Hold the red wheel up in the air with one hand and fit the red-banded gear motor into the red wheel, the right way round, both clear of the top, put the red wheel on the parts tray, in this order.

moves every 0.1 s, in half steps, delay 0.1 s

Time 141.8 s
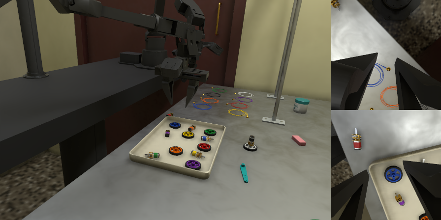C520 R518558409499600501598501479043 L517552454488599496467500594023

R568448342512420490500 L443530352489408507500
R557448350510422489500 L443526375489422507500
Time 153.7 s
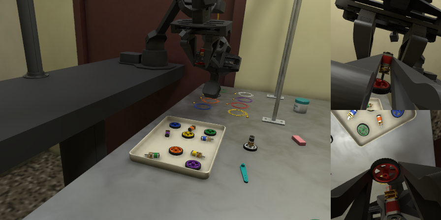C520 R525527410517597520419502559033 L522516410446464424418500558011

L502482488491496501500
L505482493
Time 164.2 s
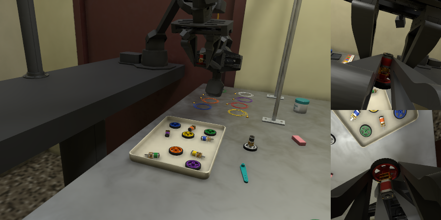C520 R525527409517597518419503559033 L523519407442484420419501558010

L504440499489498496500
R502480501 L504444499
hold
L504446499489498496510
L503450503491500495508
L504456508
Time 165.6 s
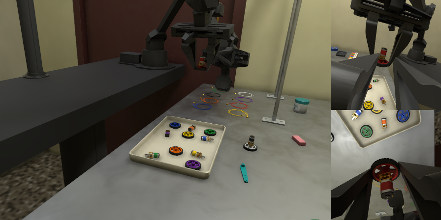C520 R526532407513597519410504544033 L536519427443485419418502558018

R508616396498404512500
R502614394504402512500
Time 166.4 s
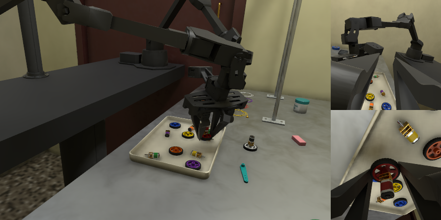C520 R526568380485596522410497456033 L538519430442485420419502558018

R505506504
R505496504
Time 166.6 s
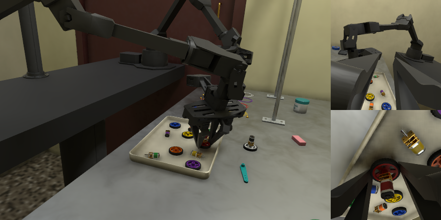C520 R525571380485596522411497455033 L538519430442485420419502558018

hold
hold
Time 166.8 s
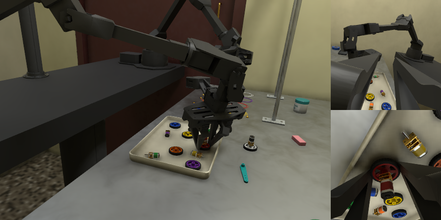C520 R525571380485596522411497454033 L538519430442485420419502558018

R504490506
R504490508501500498510
hold
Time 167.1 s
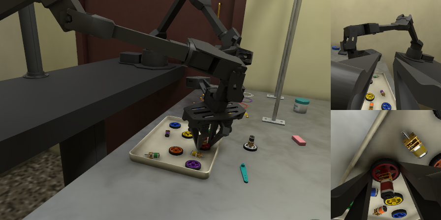C520 R525571380485596522411497454042 L538519430442485420419502558018

hold
hold
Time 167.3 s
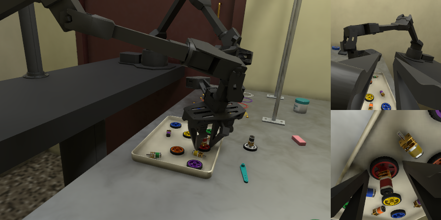C520 R525571380485596522411497454043 L538519430442485420419502558018

R505484508501500496500
R512458509502500494500
R516428510503500491500
R516400508502500490500
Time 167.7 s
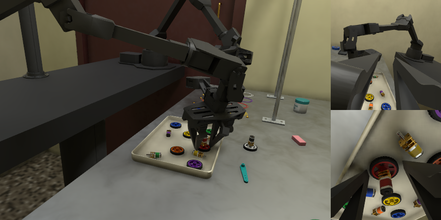C520 R525571380484596522411496455043 L538519430442485420419502558018

R517374506
R515354505
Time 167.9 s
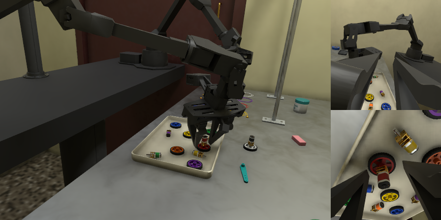C520 R525566380484596522411496455043 L538519430442485420419502558018

R511350504
R511350504502500488500
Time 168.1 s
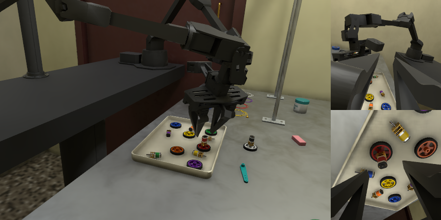C520 R525558380485596522411496455043 L538519430442485420419502558018

R509352503
R508368503503500492500
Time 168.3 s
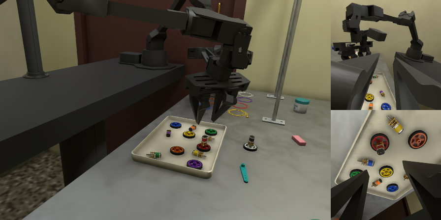C520 R525550380485596522411496455043 L538519430442485420419502558018

R504386501502500494500
R502406501
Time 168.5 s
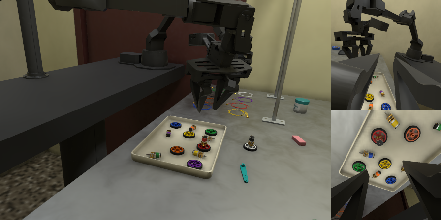C520 R525543380485596522411496455043 L538519431442485420419502558018

R502426501502500494500
R504440501
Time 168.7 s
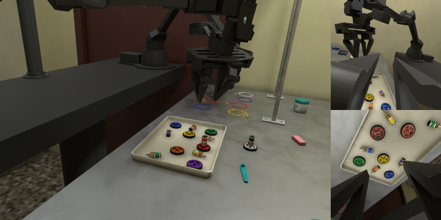C520 R524539380484596522411495455043 L538519431442485420419502558018

hold
hold
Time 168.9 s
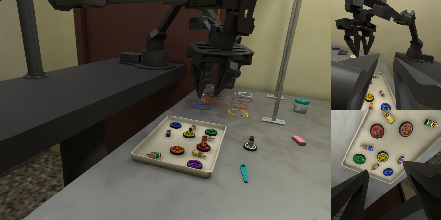C520 R524537380484596522411496455043 L538519431442485420419502558018

hold
hold
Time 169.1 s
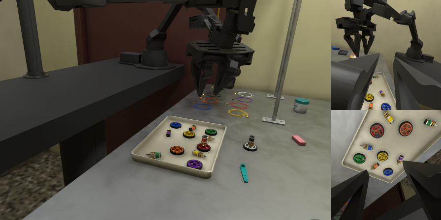C520 R524537380484596522411496455043 L538519431442485420419502558018

hold
hold
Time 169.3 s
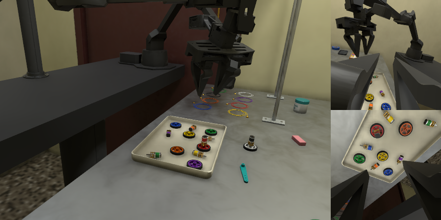C520 R524537380484596522411496455043 L538519431442485420419502558018

hold
hold
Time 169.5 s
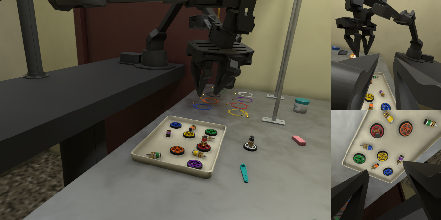C520 R524537380484596522411496455043 L538519431442485420419502558018

hold
hold
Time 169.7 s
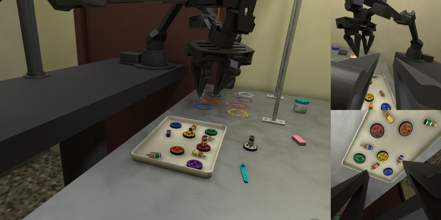C520 R524537380484596522411496455043 L538519431442485420419502558018

hold
hold
hold
hold
hold
hold
hold
hold
hold
hold
hold
hold
hold
hold
hold
hold
hold
hold
hold
hold
R506470502
done
